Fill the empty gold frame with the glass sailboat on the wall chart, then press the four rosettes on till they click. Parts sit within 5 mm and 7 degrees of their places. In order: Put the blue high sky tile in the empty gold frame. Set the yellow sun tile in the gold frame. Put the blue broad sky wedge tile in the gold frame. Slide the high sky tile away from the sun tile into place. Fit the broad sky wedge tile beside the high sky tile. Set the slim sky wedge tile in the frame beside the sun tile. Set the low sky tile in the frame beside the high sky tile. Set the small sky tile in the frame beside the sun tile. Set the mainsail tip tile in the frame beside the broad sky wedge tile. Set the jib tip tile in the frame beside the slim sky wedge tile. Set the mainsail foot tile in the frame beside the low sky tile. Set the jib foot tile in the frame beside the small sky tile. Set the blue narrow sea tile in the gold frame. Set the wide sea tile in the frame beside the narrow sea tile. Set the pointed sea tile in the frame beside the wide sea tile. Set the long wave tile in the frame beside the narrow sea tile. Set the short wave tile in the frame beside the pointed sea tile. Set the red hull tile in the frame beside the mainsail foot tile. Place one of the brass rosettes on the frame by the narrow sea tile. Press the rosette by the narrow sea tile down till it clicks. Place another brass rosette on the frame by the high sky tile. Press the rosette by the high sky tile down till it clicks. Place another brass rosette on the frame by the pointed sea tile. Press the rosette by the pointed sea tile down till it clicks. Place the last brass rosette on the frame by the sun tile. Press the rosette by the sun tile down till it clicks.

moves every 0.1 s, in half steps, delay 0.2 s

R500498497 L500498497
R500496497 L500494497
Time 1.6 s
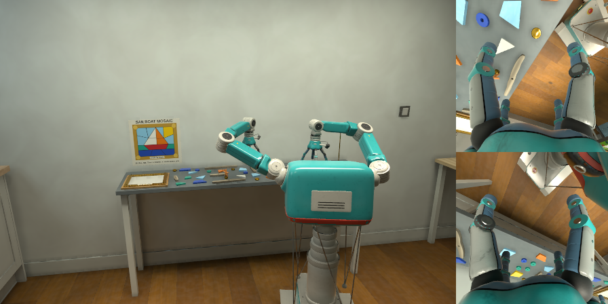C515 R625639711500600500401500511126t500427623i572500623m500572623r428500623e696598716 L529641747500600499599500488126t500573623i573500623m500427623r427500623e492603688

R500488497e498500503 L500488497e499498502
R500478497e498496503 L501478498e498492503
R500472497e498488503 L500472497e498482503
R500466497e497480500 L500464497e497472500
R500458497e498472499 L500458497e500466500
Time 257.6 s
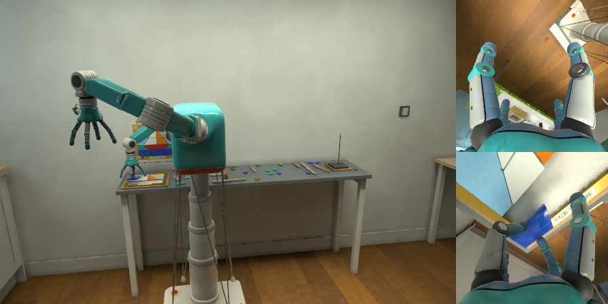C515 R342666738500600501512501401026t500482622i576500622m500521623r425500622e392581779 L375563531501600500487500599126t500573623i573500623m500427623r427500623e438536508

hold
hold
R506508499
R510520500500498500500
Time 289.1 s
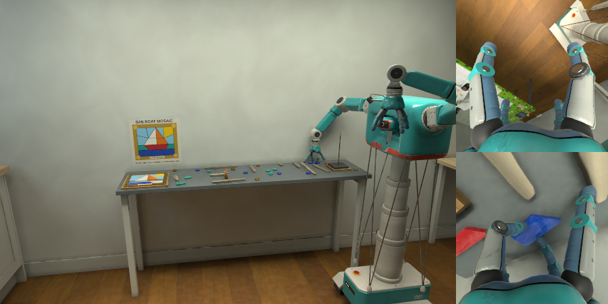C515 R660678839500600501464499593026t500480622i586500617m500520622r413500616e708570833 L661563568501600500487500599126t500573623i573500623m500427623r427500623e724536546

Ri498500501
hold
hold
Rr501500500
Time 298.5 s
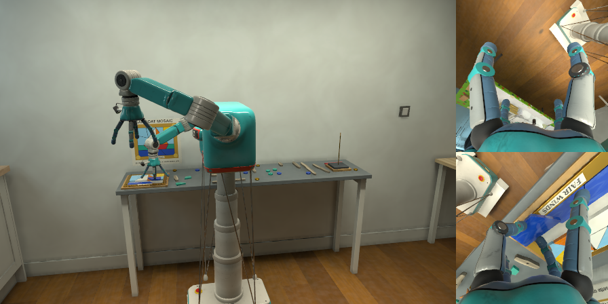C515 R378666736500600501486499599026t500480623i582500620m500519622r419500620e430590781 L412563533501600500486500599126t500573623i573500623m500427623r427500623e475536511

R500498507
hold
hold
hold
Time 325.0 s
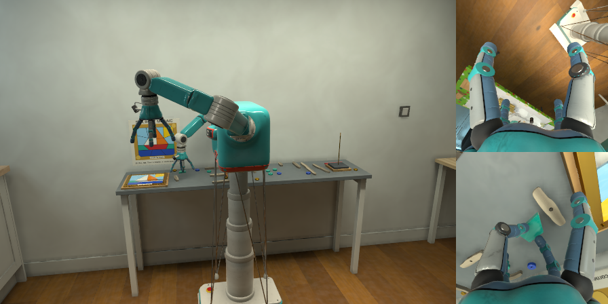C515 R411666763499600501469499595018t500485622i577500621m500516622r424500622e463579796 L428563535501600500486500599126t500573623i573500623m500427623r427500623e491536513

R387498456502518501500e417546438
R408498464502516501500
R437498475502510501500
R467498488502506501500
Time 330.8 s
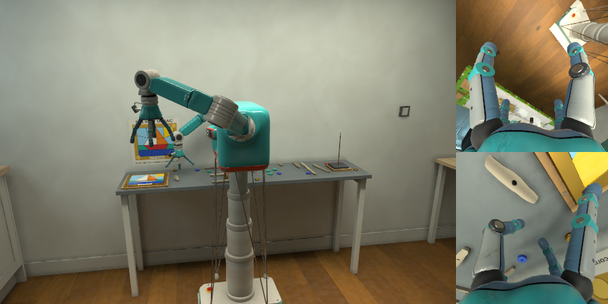C515 R414666787499600501482499598036t500475623i590500614m500525623r404500609e472569800 L428563536501600500486500599126t500573623i573500623m500427623r427500623e491536513

R544498549i503500497
R525498527500498500500i503500497
R510498510i503500497
hold
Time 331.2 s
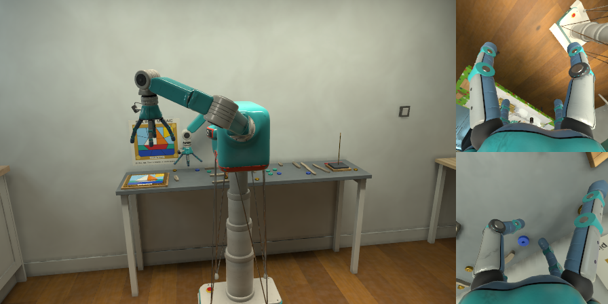C515 R424666798499600501479499598036t500475623i593500612m500525623r404500609e477562801 L428563536501600500487500599126t500573623i573500623m500427623r427500623e491536513

hold
hold
B499500500
B496500500
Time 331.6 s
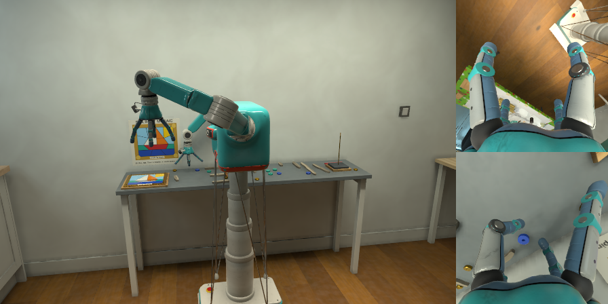C515 R424666799499600501479499598036t500475623i593500611m500525623r404500609e477562801 L428563536501600500487500599126t500573623i573500623m500427623r427500623e491536513

B492500500
B487500500
B483500500
B479500500
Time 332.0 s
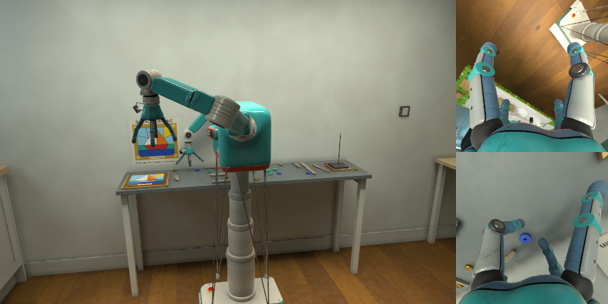C515 R427666799499600501479499598036t500475623i593500611m500525623r404500609e481562801 L431564536501600500486500599126t500573623i573500623m500427623r427500623e495536514

B474500499
B469500499
B465500499
B462500499
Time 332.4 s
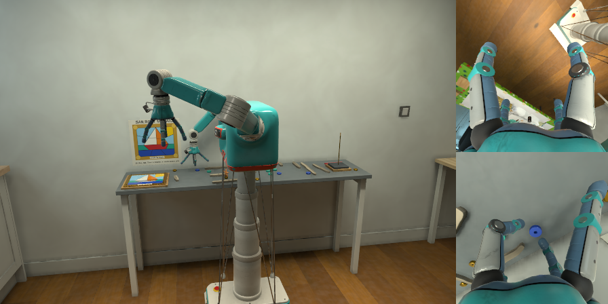C515 R438666800499600501479499598036t500475623i593500611m500525623r404500609e491562803 L442564537501600500486500599126t500573623i573500623m500427623r427500623e505536515

B458500498
B453500498
B450500498
B447500498
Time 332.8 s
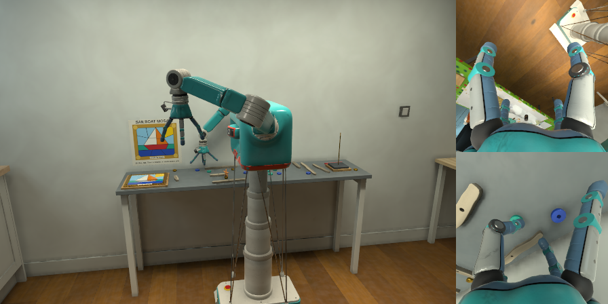C515 R453666803499600501479499598036t500475623i593500611m500525623r404500609e504562804 L457564540501600500487500599126t500573623i573500623m500427623r427500623e518536517

B444500498
B440500498
B438500498
B436500498
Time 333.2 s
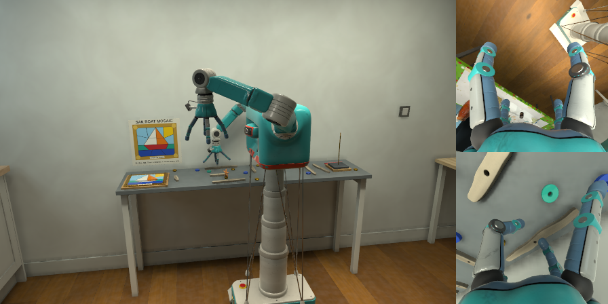C515 R477666806499600501479499598036t500475623i593500611m500525623r404500609e527562808 L480564543501600500487500599126t500573623i573500623m500427623r427500623e540536520

B433500498
B431500498
B429500498
B428500498
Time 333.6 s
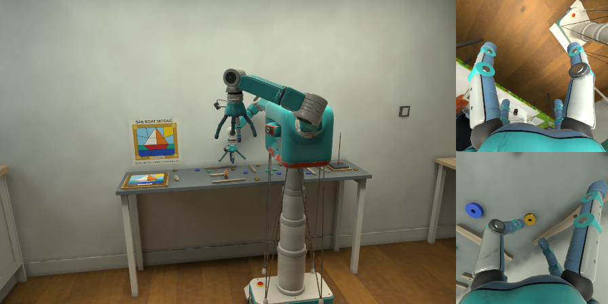C515 R506666810499600501480499598036t500475623i593500611m500525623r404500609e555562811 L508564547501600500487500599126t500573623i573500623m500427623r427500623e567536524

B426500498
B425500498
B424500498
B424500498
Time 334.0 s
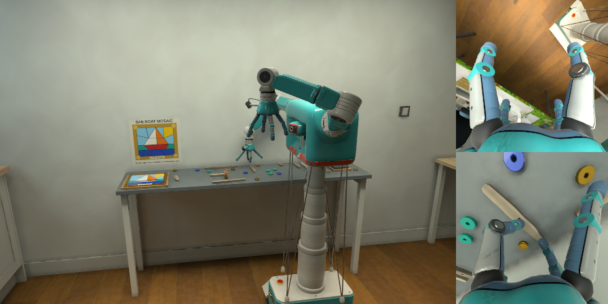C515 R541666815499600501480499598036t500475623i593500611m500525623r404500609e595562816 L543564552501600500487500599126t500573623i573500623m500427623r427500623e606536529

B423500498
B424500498
B425500498
B424501498
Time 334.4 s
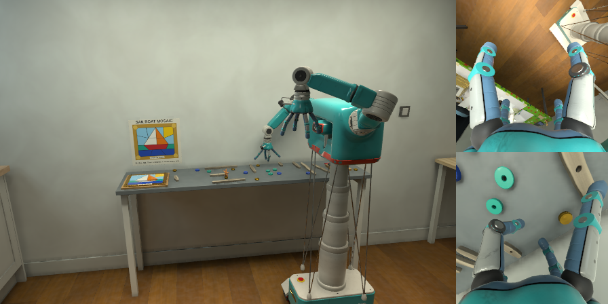C515 R575666819499600501480499598036t500475623i593500611m500525623r404500609e627562821 L575563556501600500488500599126t500573623i573500623m500427623r427500623e638536533

B425501498
B427500499
B428500499
B429500499
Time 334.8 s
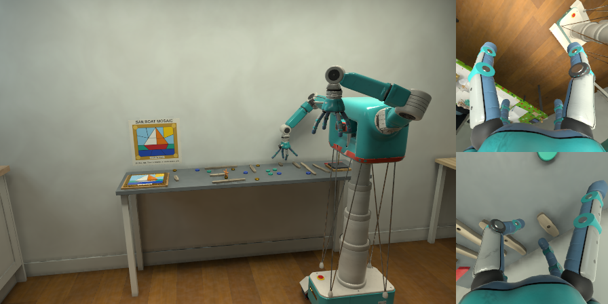C515 R604666823499600501481499598036t500475623i593500611m500525623r404500609e652562824 L603563560501600500488500599126t500573623i573500623m500427623r427500623e662536536

B432500499
B434500499
B437500498
B438500498
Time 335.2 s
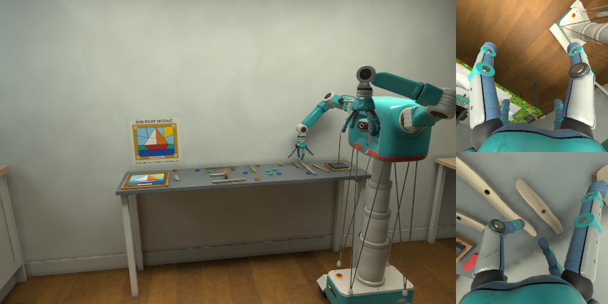C515 R637666827499600501481499598036t500475623i593500611m500525623r404500609e690562828 L636563564501600500488500599126t500573623i573500623m500427623r427500623e699536540

B441500498
B445500499
B448500498
B451500498
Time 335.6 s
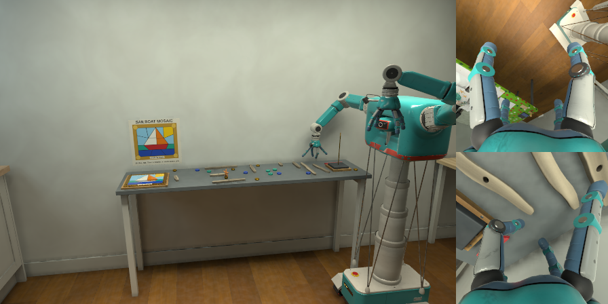C515 R660666830499600501481499598036t500475623i593500611m500525623r404500609e710562830 L659563567501600500488500599126t500573623i573500623m500427623r427500623e718536543

B455500498
B459500499
B462500498
B466500498
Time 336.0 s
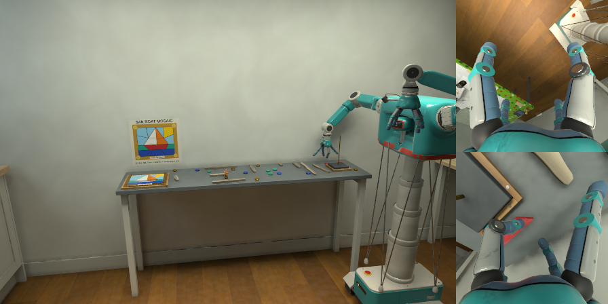C515 R680666832499600501481499598036t500475623i593500611m500525623r404500609e731562833 L679563569501600500489500599126t500573623i573500623m500427623r427500623e739536545

B471500498
B476500499
B479500499
B483500499
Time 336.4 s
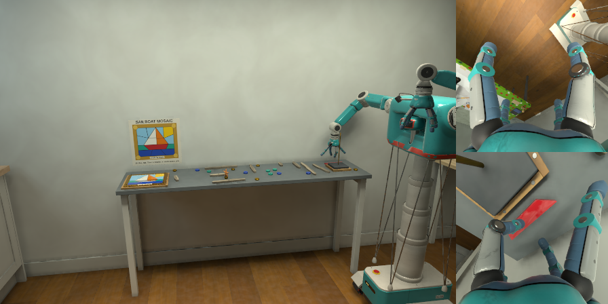C515 R694666834499600501481499598036t500475623i593500611m500525623r404500609e746562835 L692563571501600500489500599126t500573623i573500623m500427623r427500623e753536547

B488500499
B493500499
hold
hold
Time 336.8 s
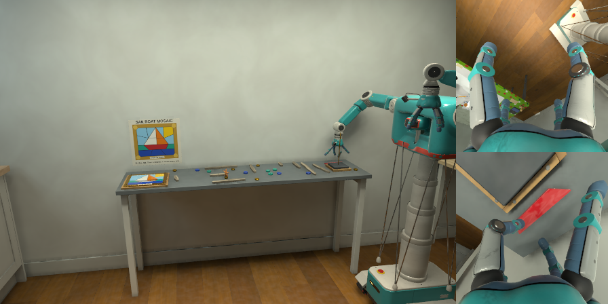C515 R701666835499600501481499598036t500475623i593500611m500525623r404500609e753562835 L699563571501600500489500599126t500573623i573500623m500427623r427500623e760536548

hold
hold
hold
hold
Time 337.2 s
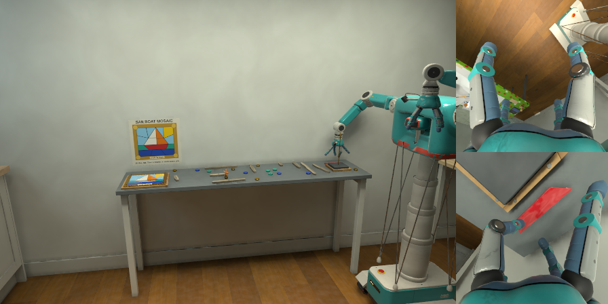C515 R701666835499600501482499598036t500475623i593500611m500525623r404500609e754562836 L699563572501600500489500599126t500573623i573500623m500427623r427500623e761536548

hold
hold
hold
hold
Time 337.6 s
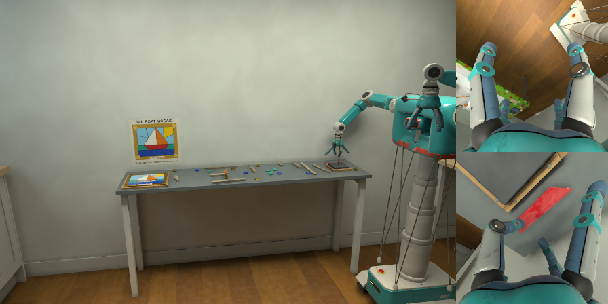C515 R701666835499600501482499598036t500475623i593500611m500525623r404500609e754562836 L698563572501600500489500599126t500573623i573500623m500427623r427500623e761536548

R481508492500502500500
R465522487500504500500
R473542490500504500500
R492554497
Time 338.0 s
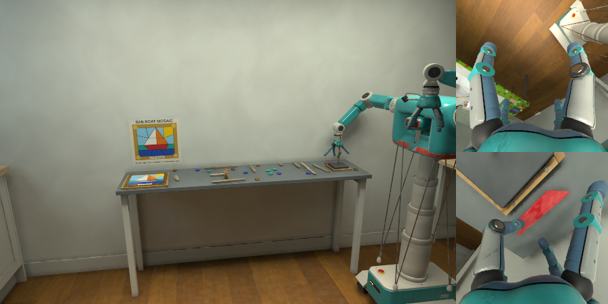C515 R697668833499600501483499599036t500475623i593500611m500525623r404500609e752567835 L698563572501600500489500599126t500573623i573500623m500427623r427500623e761536548

R501546498
R501528498
R500512500
hold
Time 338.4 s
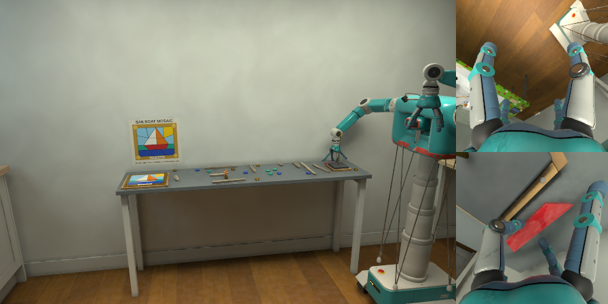C515 R696677833499600501484499599036t500475623i593500611m500525623r404500609e751575834 L698563572501600500489500599126t500573623i573500623m500427623r427500623e761536548

hold
hold
hold
R502498501t500505500i503500497m500496500
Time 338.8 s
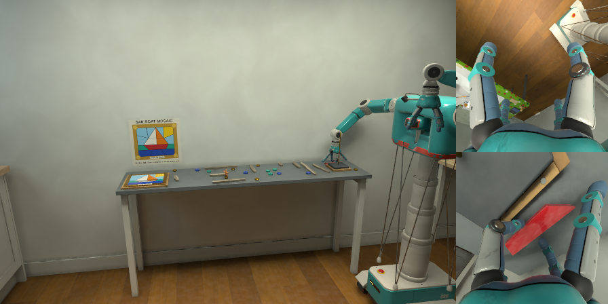C515 R696678833499600501484499599036t500475623i593500611m500525623r404500609e751577834 L698563572501600500489500599126t500573623i573500623m500427623r427500623e761536548

hold
Rt500505500m500496500
Rt500499500m500496500
Rt500499500m500496500
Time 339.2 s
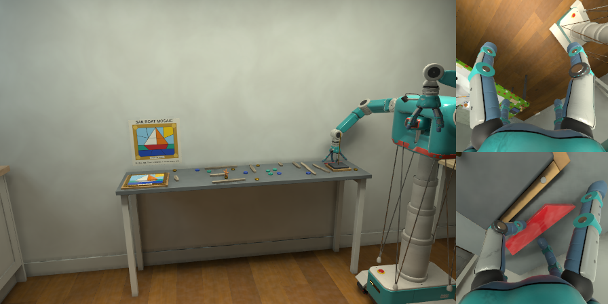C515 R696678833499600501484499599028t500479623i593500611m500521623r404500609e751577834 L698563572501600500489500599126t500573623i573500623m500427623r427500623e761536548

Rm500496500
Rm500495500
Rt500502499m500497499
Rt500506497i502500498m500492496r501500501
Ri501500500r503500503
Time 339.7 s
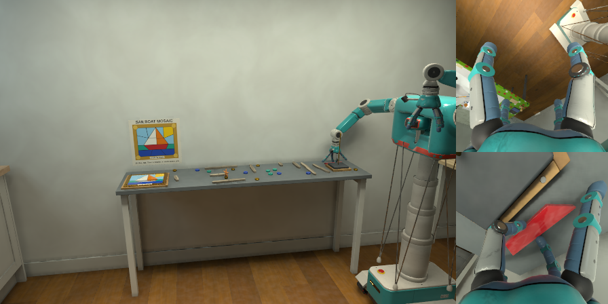C515 R696678833499600501484499599026t500478623i593500612m500517623r404500609e751577834 L698563572501600500489500599126t500573623i573500623m500427623r427500623e761536548

Rt500506498i499500500m500493497r504500503
Ri499500501m500494497r504500504
Rt500505499i496500503m500492497r504500503
Rt500506498i495500504m500491496r505500504
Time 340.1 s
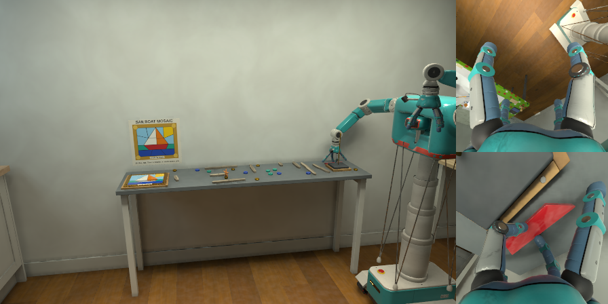C515 R696678833499600501484499599019t500482621i592500612m500514622r407500612e751576834 L698563572501600500489500599126t500573623i573500623m500427623r427500623e761536548

Rt500507497m500489495r505500504
Rt500508497i495500503m500488494r506500504
Rt500508496i496500503m500487493r504500503
Ri496500503
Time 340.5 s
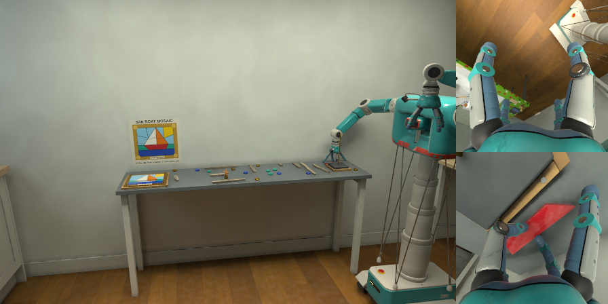C515 R696678833499600501484499599018t500483622i587500616m500515622r412500615e751576834 L698563572501600500489500599126t500573623i573500623m500427623r427500623e761536548

Ri496500502r503500502
Ri499500500r501500500
hold
Ri497500501r501500500
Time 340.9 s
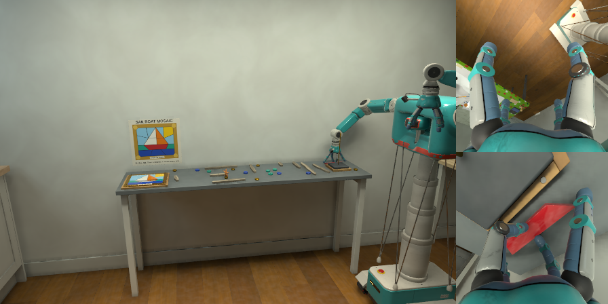C515 R696678833499600501484499599018t500483622i582500619m500515622r416500618e751576834 L698563572501600500489500599126t500573623i573500623m500427623r427500623e761536548

Ri495500503r504500502
Ri494500503r506500503
hold
Rr505500502
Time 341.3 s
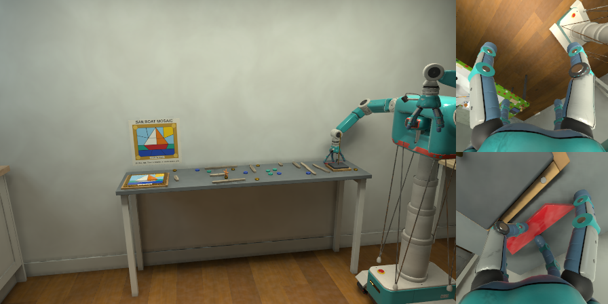C515 R696678833499600501484499599018t500483622i580500620m500515622r418500619e751576834 L698563572501600500489500599126t500573623i573500623m500427623r427500623e761536548

Ri498500501
R500498500
R500494500
R500488500
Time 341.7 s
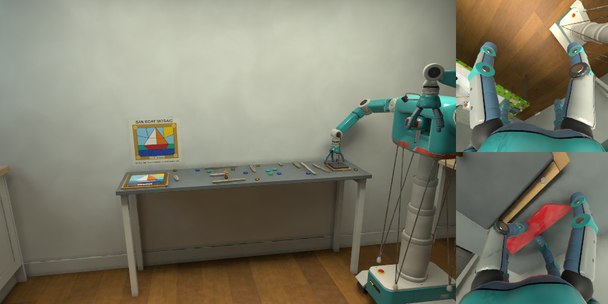C515 R696678833499600501484499599018t500483622i576500622m500515622r424500621e751576834 L698563572501600500489500599126t500573623i573500623m500427623r427500623e761536548

R502482501
R493464495
R476434485
R447432472500502500500
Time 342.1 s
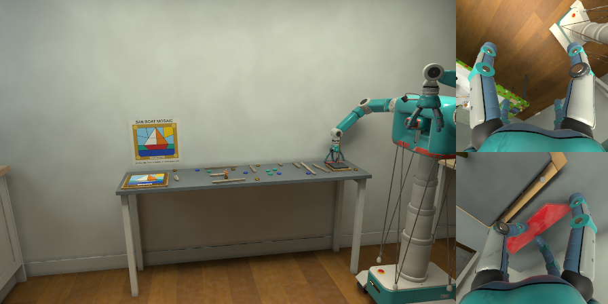C515 R696674832499600501484499599018t500483622i575500622m500515622r424500621e751573835 L698563572501600500489500599126t500573623i573500623m500427623r427500623e761536548

R421462456500504500500
R402488445500506500500
R396496443500506500500
R413498450500504500500
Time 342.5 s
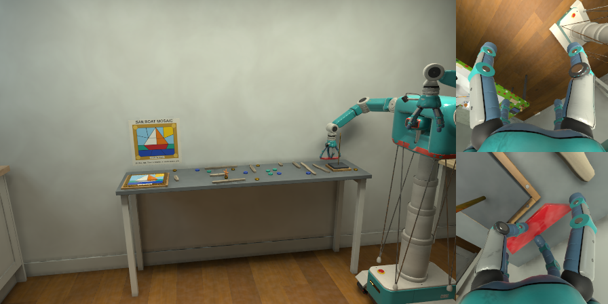C515 R683666825499600501486499599018t500483622i575500622m500515622r424500621e747573834 L699563572501600500489500599126t500573623i573500623m500427623r427500623e761536548

R440498464502504501500
R468496482
R489496492
hold
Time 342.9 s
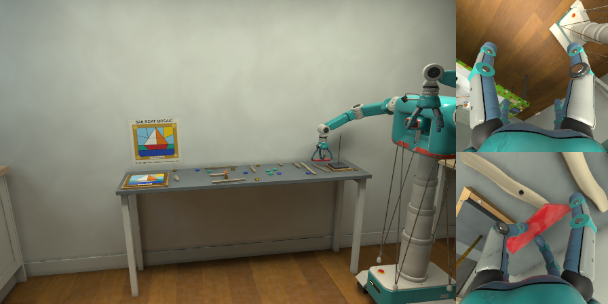C515 R666666816499600501489499599018t500483622i575500622m500515622r424500621e733584826 L698563572501600500489500599126t500573623i573500623m500427623r427500623e761536548

hold
R502498501
hold
B502500500
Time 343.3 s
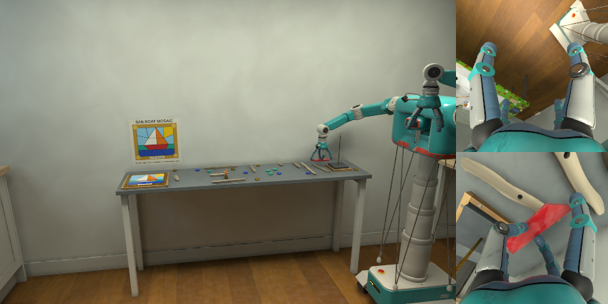C515 R666665816499600501489499599018t500483622i575500622m500515622r424500621e732584826 L698563572501600500489500599126t500573623i573500623m500427623r427500623e761536548

B505500500
B509500500
B513500500
B517500500
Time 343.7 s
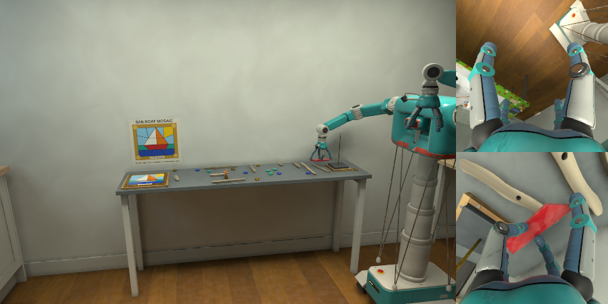C515 R664665816499600501489499599018t500483622i575500622m500515622r424500621e730584826 L696563571501600500489500599126t500573623i573500623m500427623r427500623e759536548

B521500500
B525500501
B529500501
B533500501
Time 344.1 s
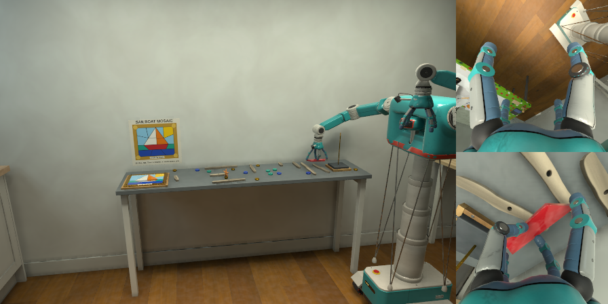C515 R656666815499600501489499599018t500483622i575500622m500515622r424500621e724584825 L689563571501600500489500599126t500573623i573500623m500427623r427500623e753536547

B537500501
B540500501
B543500501
B547500502
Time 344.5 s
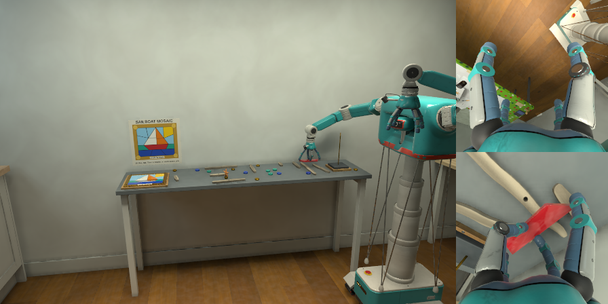C515 R639666813499600501489499599018t500483622i575500622m500515622r424500621e706584823 L672563569501600500489500599126t500573623i573500623m500427623r427500623e734536545

B549500502
B552500502
B556500502
B559501503
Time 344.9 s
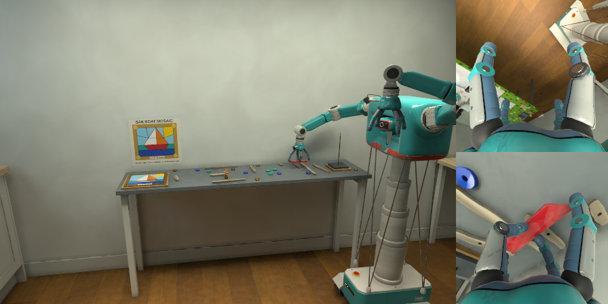C515 R619666811499600501489499599018t500483622i575500622m500515622r424500621e685584821 L651563566501600500489500599126t500573623i573500623m500427623r427500623e714536543

B561501503
B564501501
B565501500
B568501500
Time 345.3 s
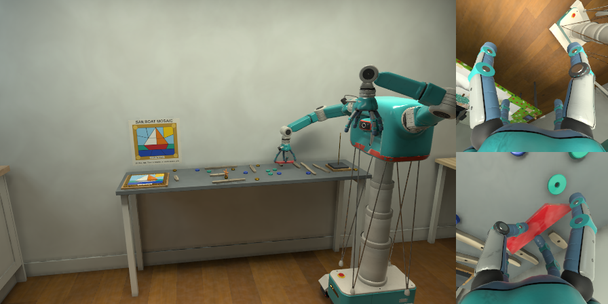C515 R595666807499600501489499599018t500483622i575500622m500515622r424500621e665584818 L629564563501600500488500599126t500573623i573500623m500427623r427500623e695536540

B569501500
B571501499
B573501499
B573500499
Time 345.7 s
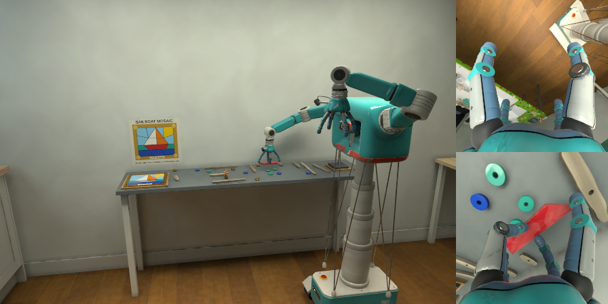C515 R565666803499600501488499599018t500483622i575500622m500515622r424500621e636584815 L600563559501600500488500599126t500573623i573500623m500427623r427500623e667536537

B575500498
B575500499
B576500499
B577500499
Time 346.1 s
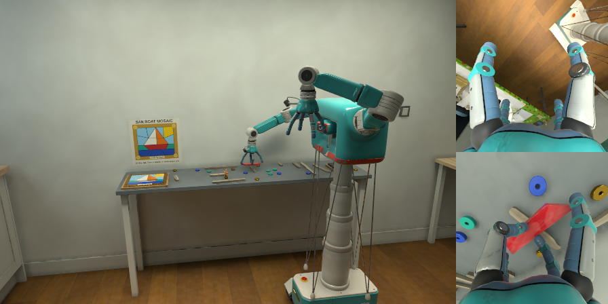C515 R533666799499600501488499599018t500483622i575500622m500515622r424500621e604584811 L569563555501600500488500599126t500573623i573500623m500427623r427500623e636536533

B576500500
B576500500
B577500501
B576500501
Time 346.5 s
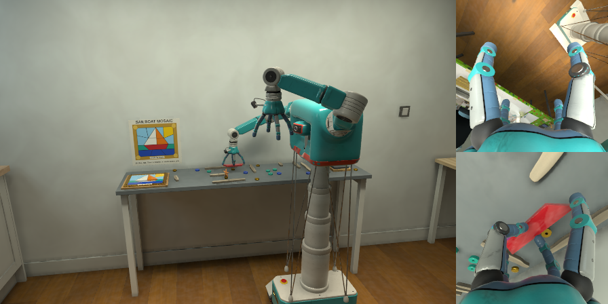C515 R496666794499600501488499599018t500483622i575500622m500515622r424500621e563584805 L532563551501600500488500599126t500573623i573500623m500427623r427500623e595536528

B575500501
B576500501
B574500502
B573501502
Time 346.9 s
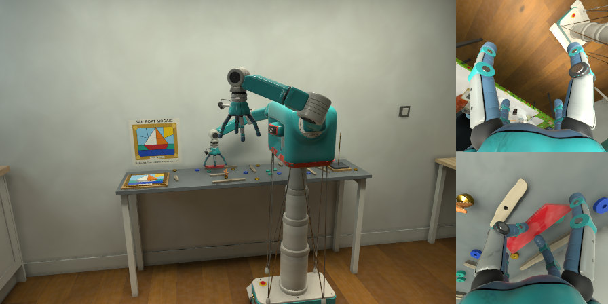C515 R464666790499600501488499599018t500483622i575500622m500515622r424500621e530584801 L500563547501600500488500599126t500573623i573500623m500427623r427500623e563536524

B570501502
B569501500
B568501499
B566500499
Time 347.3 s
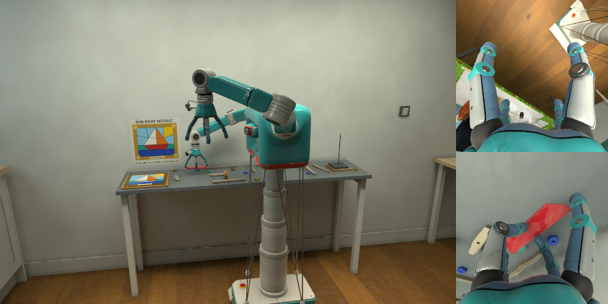C515 R432666786499600501487499599018t500483622i575500622m500515622r424500621e499584797 L470563542501600500487500599126t500573623i573500623m500427623r427500623e533536520

B563500499
B561500499
B558500499
B556500500
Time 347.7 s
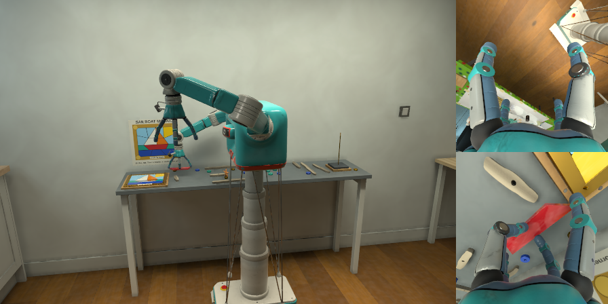C515 R405666782499600501487499599018t500483622i575500622m500515622r424500621e471584793 L443564538501600500487500599126t500573623i573500623m500427623r427500623e506536516

B553500500
B550500500
B547500500
B543500500
